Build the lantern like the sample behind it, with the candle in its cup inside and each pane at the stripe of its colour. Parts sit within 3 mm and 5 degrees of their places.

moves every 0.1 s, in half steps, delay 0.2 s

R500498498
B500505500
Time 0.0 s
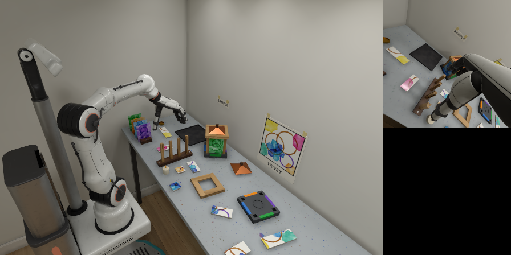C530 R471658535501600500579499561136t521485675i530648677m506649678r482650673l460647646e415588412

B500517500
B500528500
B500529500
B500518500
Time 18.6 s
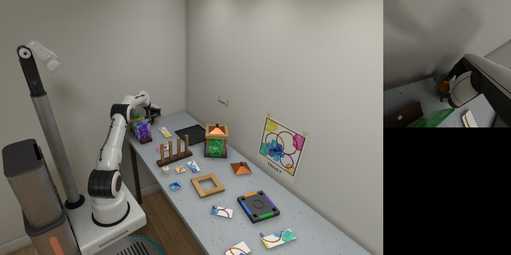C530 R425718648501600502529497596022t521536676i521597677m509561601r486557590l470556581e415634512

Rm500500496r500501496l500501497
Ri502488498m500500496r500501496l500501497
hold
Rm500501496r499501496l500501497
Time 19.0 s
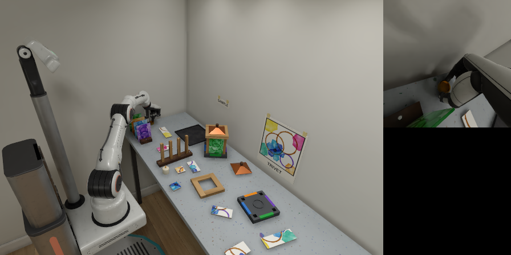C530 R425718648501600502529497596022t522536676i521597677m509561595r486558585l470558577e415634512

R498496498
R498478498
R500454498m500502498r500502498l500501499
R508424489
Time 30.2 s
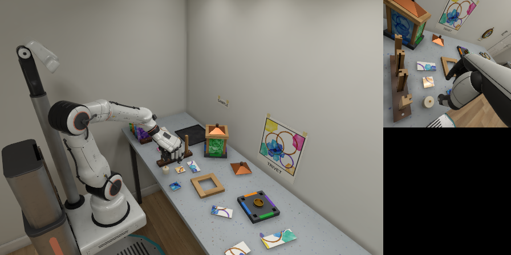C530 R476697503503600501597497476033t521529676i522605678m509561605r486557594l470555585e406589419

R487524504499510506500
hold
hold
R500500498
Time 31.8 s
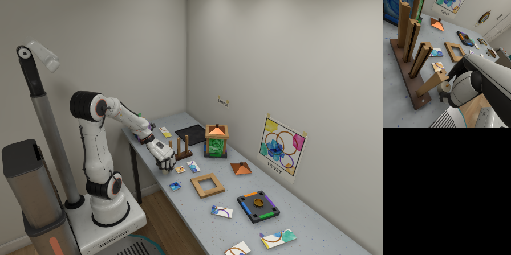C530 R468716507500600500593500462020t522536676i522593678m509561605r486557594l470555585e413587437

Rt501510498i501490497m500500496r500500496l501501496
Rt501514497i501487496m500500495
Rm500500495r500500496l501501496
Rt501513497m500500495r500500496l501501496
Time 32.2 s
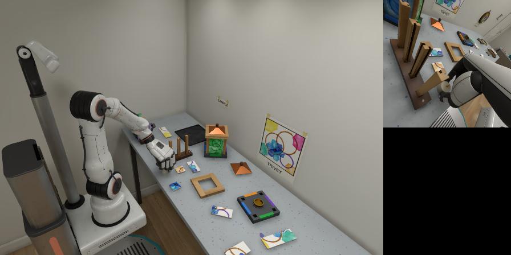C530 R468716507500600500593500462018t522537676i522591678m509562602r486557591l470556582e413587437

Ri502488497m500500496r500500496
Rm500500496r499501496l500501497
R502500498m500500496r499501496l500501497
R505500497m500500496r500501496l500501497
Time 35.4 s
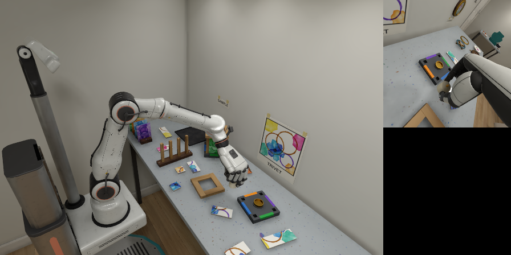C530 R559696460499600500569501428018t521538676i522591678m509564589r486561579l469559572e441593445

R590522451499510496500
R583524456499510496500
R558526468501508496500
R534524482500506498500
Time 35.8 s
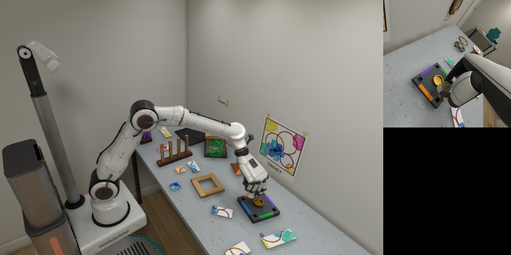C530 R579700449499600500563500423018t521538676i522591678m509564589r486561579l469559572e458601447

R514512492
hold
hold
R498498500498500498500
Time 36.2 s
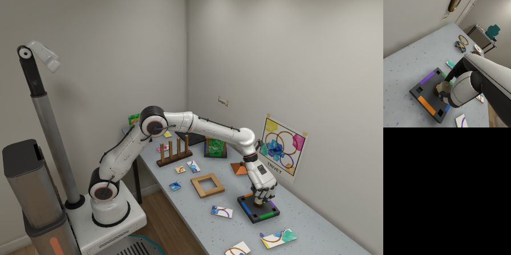C530 R586704446499600500560501420018t521538676i522591678m509564589r486561579l469559572e467607447

hold
hold
hold
hold
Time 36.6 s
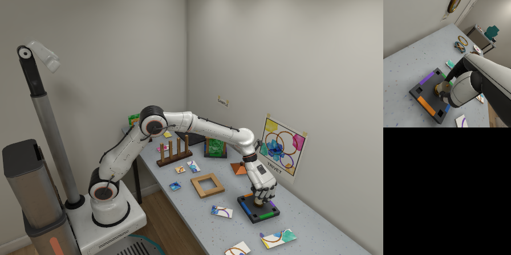C530 R586704445500600499560500420018t521538676i522591678m509564589r486561579l469559572e466607447

hold
R496498499
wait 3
R498504500
R498508500
R498512500
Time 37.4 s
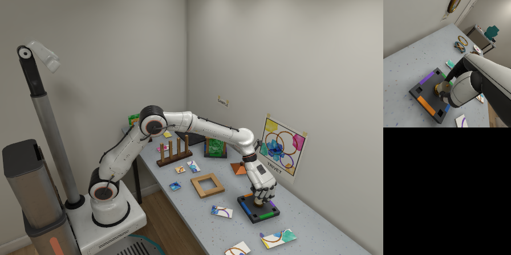C530 R586705445500600500560500420018t521538676i522591678m509564589r486561579l469559572e466607447

R498510500
R498510500
R498508500
hold
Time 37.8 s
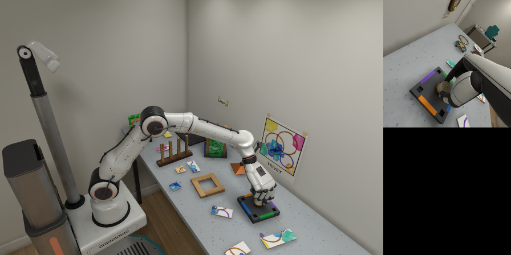C530 R586707446500600500560500420018t521538676i522591678m509564589r486561579l469559572e467607447

hold
R498498500
hold
Rt501510498i501491498
Rt500503499i500497499
Rt500499500i500501500
Rt500499500i500501500
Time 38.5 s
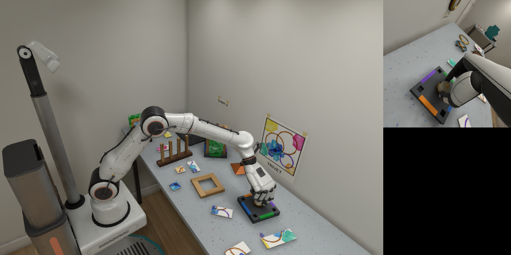C530 R586708446500600500560500420018t521538676i522591678m509564589r486561579l469559572e467608447

Rt500498500i500502500
Rt500498500i500502500
Rt500498500
Rt500499500i500503500m500500503r500499502l500499502
R498494500t500499500i500504500m500499508r500495505l501496504
R498478500t500494500i500509500m500499508r500497508l501497507
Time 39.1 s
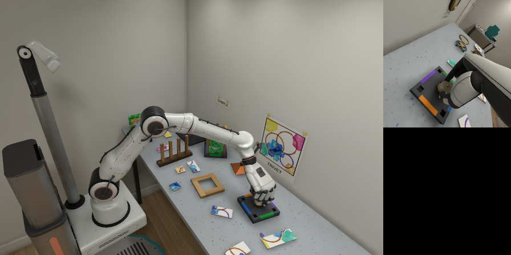C530 R586708446500600500560500420023t521535676i522595678m509564589r486561579l469559572e467608447

R498458500r500499505l501499505
R498428500m500497506r500500503l501500503
R496406501t501504500i500497500m500499509r500500507l501500506
R480398511
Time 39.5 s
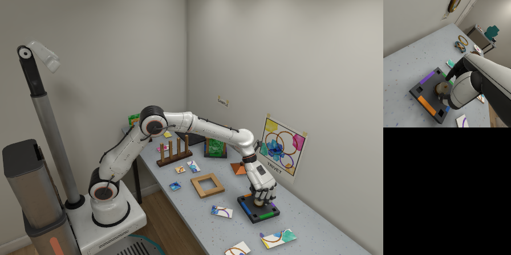C530 R586704446500600499560499420031t521530676i522603678m509563597r486557587l469556578e466607447

R461404524i500496500
R441418538t500503500i500496500
R425434548500502500500t500501500m500501500
R415450554t500499501i500499500
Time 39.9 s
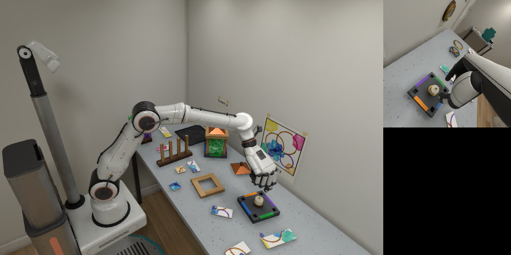C530 R582683448501600500560499420026t522534676i522601678m509561605r486557593l470556584e458601446

R409460557t500501500i500498499
R405470558t500507499i500493499m500500497r500500497l500500498
R407478559501502504500t500502500i500499500m500500501r500499500l500499500
R404484560t500505499i500496499m500500499r500500499l500500499
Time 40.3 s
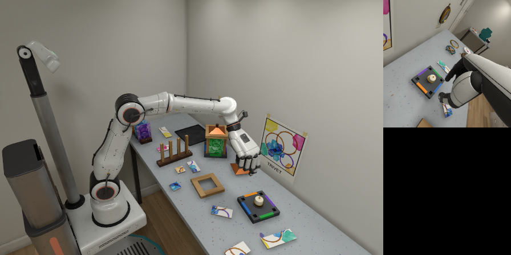C530 R564671460502600500560499420025t521534677i522598678m509562605r486558593l470556584e443594446

R405488558500502502500t500497501i499502501m500500502r500500502l500500501
R404490560500502502500
R404492560i499502501
R404494560
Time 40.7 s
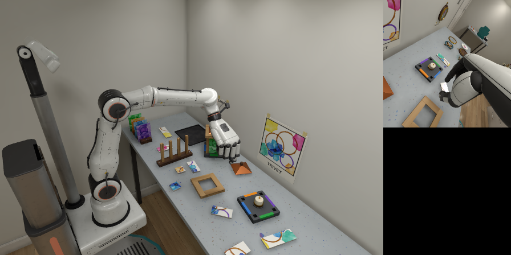C530 R544667473502600500559499419018t522539676i522595677m509562604r486557593l470555584e430590445

R404494560501502504500
R405496558
R404498560
R404500560
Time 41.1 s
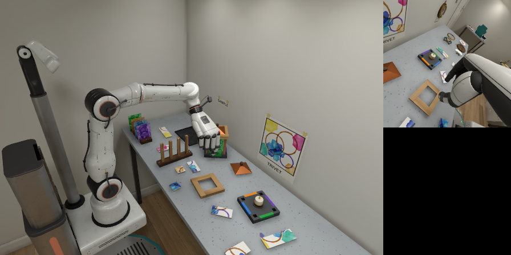C530 R523666486502600500558499418022t522536677i521597678m509562605r486557594l469556584e422588442

R404502560501502504500
R407504559
R404506560500502502500
R404510560
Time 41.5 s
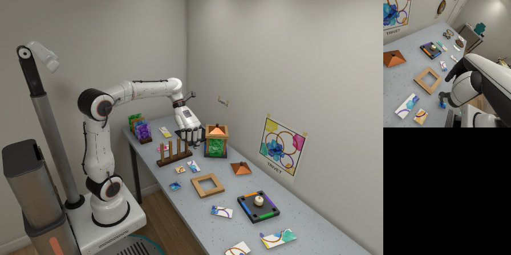C530 R502665500502600500557499418022t522536677i521597678m509562605r486557594l469556584e418588441

R407514559
R408522559
R409530557501502504500
R420538551
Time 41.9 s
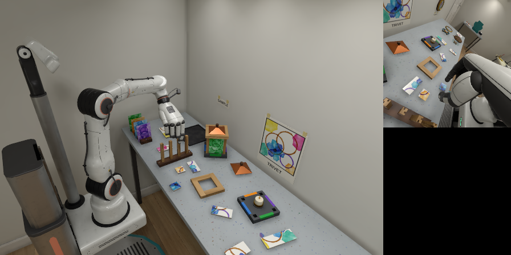C530 R482667513502600499556498417022t522536677i521597678m509562605r486557594l469556584e417588444

R432544543
R457542525
R480534511
R493520503
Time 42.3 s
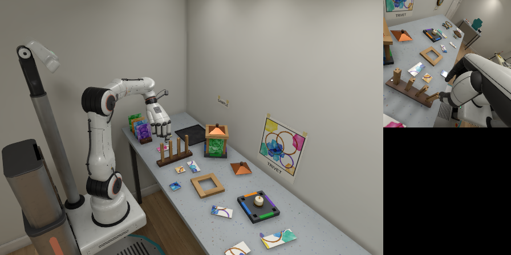C530 R464675525501600499555499417022t522536677i521597678m509562605r486557594l469556584e416589452

hold
hold
hold
hold
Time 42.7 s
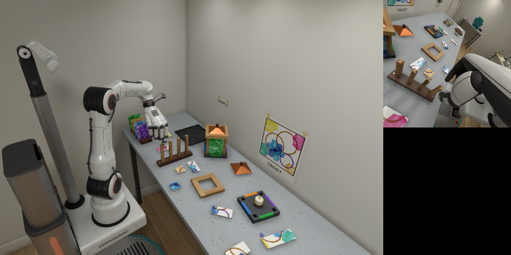C530 R461680526501600500555499417022t522536677i521597678m509562605r486557594l469556584e416590454

hold
R503500494
hold
hold
hold
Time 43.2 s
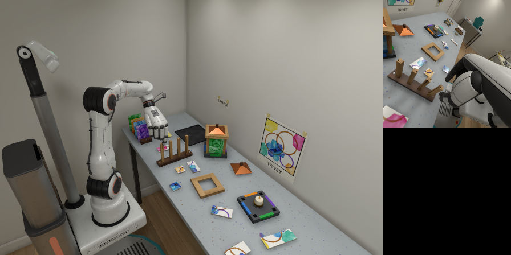C530 R461680526500600500555500417022t522536677i521597678m509562605r486557594l469556584e416590453

R500506498t500506500i500494500
R500516498
R500524498t500506500i500494500
R500526498t500505500i501494500
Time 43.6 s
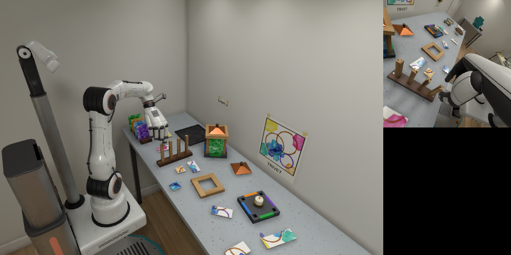C530 R461681526500600500555500417018t522539677i521595678m509562605r486557594l469556584e417590453

R500526498t500504500i501494500
R500522498t500504500i501493500
R501514496t499505500i500494500
R501508496t499505500i500494500
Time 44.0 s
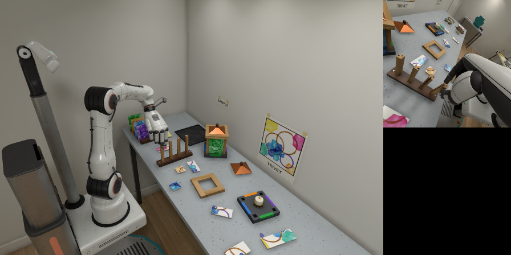C530 R461687526500600500555500417008t522545677i523587679m509562605r486557594l469556584e417590455

Rt499505500i500494500
R500500498t501504498i501495498
Rt501511496i502488495m500500497r500500497l501500498
Rt502519494i503482493m500499495r500500496l501501496
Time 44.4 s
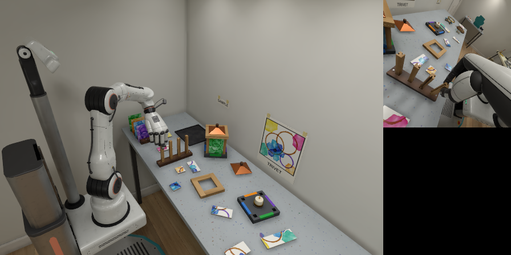C530 R461689526500600500555500417002t521548677i522582679m509562605r486557594l469556584e417590456

Rt502520494i503481493r500500496
Rm500500495r500500496l501501496
Rm500500495r500500496l501501497
Rr500500496l501501497
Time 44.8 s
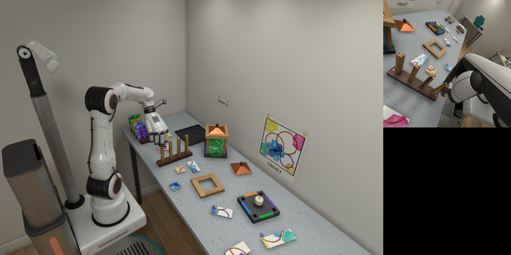C530 R461689526500600500555500417000t521550676i523581678m509561601r486557590l470556581e417590456

R500494498m500500496r499501496l500501497
R500476498t503519494m500500496r499501496l500501497
R503454496
R510430490502492498500m500500496r500501496l500501497
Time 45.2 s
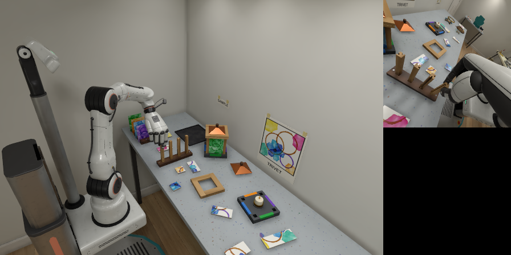C530 R461688526500600500555500417000t521550676i523581678m509562595r486558585l470558576e417590456

R520414479505484497500
R539420460505480497500m500501497r500502498l500501498
R559440443505478497500
R573460431505476497500m500502498r499502499
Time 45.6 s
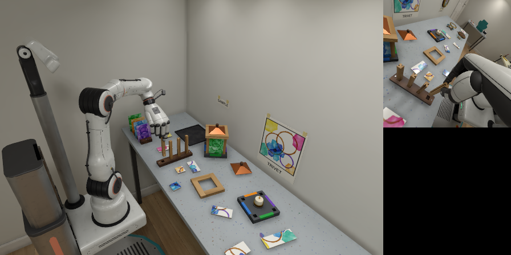C530 R465672523502600503562501421000t521550676i523581678m509562591r486559580l469559573e415589448

R578474424505476495500
R580486423505476493500
R580494423503476492500
R581500421503476492500
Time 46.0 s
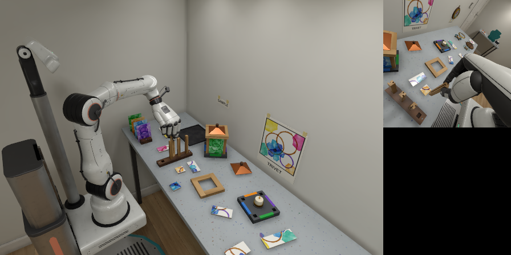C530 R480664509502600507575503434002t521550676i523581678m509564589r485560580l469560572e411588430

R578504424504478490500
R578506424504478490500
R580508425504478490500
R582512423504476490500
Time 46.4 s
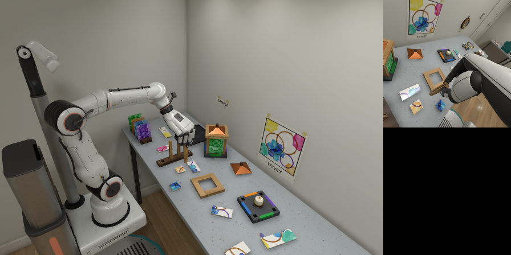C530 R498664492504599511586502449002t521550676i523581678m509564589r485560580l469560572e401590419

R580514425504476490500
R578512424506478489500
R578512424506478489500
R578512426504480489500
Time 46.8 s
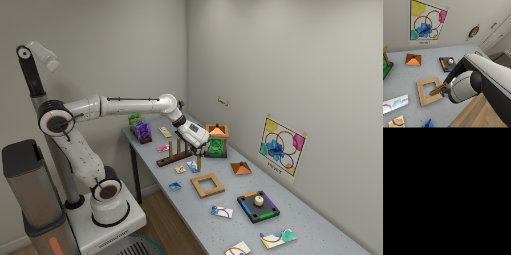C530 R516667476506599515594500466002t521550676i523581678m509564589r485560580l469560572e391591420

R575512428502480488500
R568510435502482488500
R563508440504484489500
R561508442504484490500
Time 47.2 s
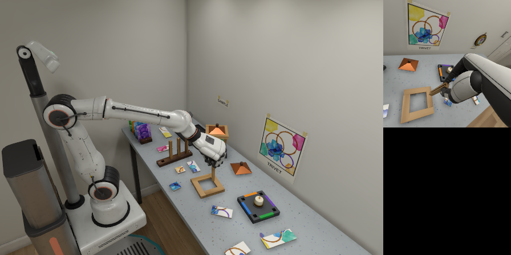C530 R532669461508598519598495483002t521550676i523581678m509564589r485560580l469560572e393590429

R563510440502484490500
R563510440502484490500
R566510436504484490500
R568510435504482489500
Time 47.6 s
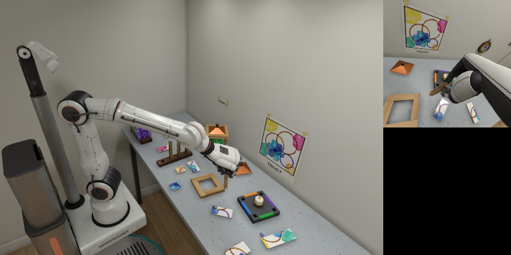C530 R546671449511597522599490496002t521550676i523581678m509564589r485560580l469560572e404588434

R571512433504482489500
R575516430504480489500
R577522430502480488500
R570530435502482488500
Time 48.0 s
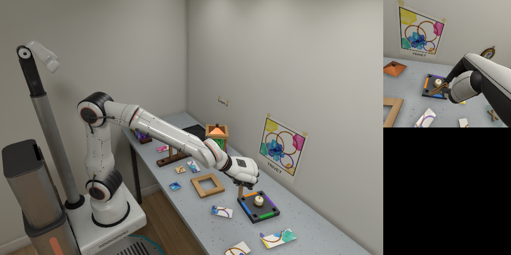C530 R561674435513596526598484511002t521550676i523581678m509564589r485560580l469560572e422588432

R556536447504484490500
R532536469503488492500
R512528488501494494500
R503514496
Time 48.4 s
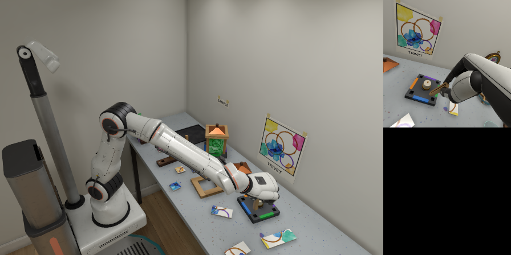C530 R575680422515594530594478524002t521550676i523581678m509564589r485560580l469560572e442593424

hold
Rt504519493r500501499
hold
hold
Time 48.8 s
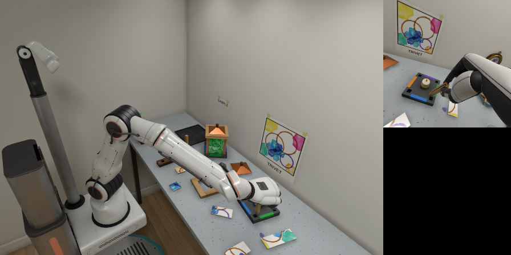C530 R576683421516594530593476526002t521550676i523581678m509564589r485560580l469560572e446595422

hold
R495498503
R495498505
hold
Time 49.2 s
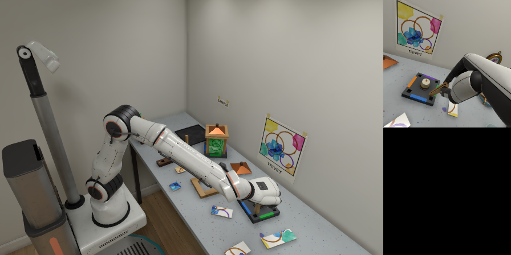C530 R576683421516594530594476526001t522550676i523581678m509564589r486561579l469560572e446595422

hold
R498498498
R493502491500498498500
R491506484503496496500
R491508482
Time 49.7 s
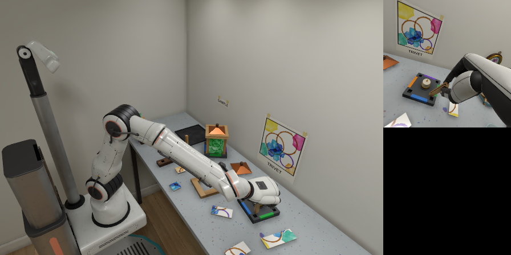C530 R575683422516594530594476526001t522550676i523581678m509564589r486561579l469560572e445595422

R491508484
R490506486
R492504488498500502500
R501500508486500508500
